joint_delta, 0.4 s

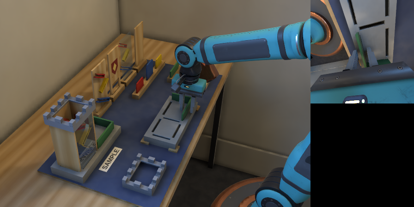R joints 13 -17 131 0 66 74, 442 -91 56, 0 0 -100, 100 4 0, 28. Camera 120 890 842, 33 -73 -60, -91 -42 0

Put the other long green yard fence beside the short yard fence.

R506494469500537494500
